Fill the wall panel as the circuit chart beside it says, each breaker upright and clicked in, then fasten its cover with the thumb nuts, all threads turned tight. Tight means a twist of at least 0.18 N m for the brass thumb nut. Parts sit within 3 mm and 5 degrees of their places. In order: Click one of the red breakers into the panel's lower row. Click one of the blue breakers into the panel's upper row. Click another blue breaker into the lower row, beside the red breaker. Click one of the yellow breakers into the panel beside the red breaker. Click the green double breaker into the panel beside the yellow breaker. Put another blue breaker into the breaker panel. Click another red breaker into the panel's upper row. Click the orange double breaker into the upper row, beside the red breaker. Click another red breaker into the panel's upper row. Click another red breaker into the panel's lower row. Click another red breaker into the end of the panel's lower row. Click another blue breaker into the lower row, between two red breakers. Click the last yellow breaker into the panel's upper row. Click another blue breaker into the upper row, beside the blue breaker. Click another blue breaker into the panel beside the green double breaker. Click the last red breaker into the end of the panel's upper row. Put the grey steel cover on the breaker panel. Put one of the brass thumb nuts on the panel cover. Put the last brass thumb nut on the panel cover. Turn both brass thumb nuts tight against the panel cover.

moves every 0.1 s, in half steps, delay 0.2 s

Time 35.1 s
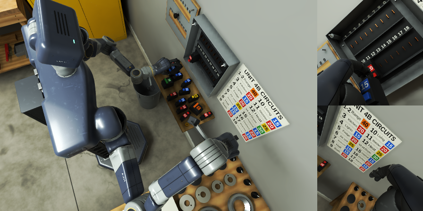C567 R558662282500600500590500544096t515488623i524605624m506606625r490540566l479539560e493662230 L533719405572560533446580474068t515495625i524413625m507412625r490457556l478458551e430717442

L534426452515502465500e565492473
L532426453515500465500e569484472
L532426453515500465500e569476472
L532426453515502465500e569472472
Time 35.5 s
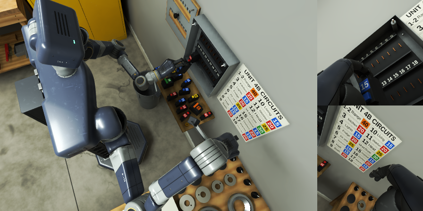C567 R558663282500600500590500544096t515488623i524605624m506606625r490540566l479539560e493662230 L541702394585535539469594485068t515495625i524413625m507412625r490457556l478458551e445716436

L535434460515502469500
L540448475513500476500
L538466493507500485500
L527484505
